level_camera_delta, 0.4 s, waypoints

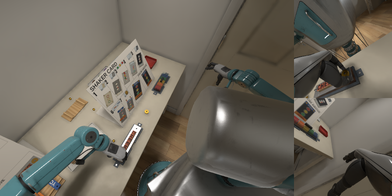R 432 597 560, 5 92 38, -46 -32 83, 96, tips 15 -12 123, 21 106 124, 4 106 125. L -102 684 107, 0 100 0, -97 0 24, 12, tips 16 -28 124, 15 -66 125, 7 -44 70. Base. Camera 1528, 4 84 54, 100 -4 0

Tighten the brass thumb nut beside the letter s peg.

R500500500t500500500i500500500m500500500 L500500500500500500488t496489498i503512498m500500499 B500500500
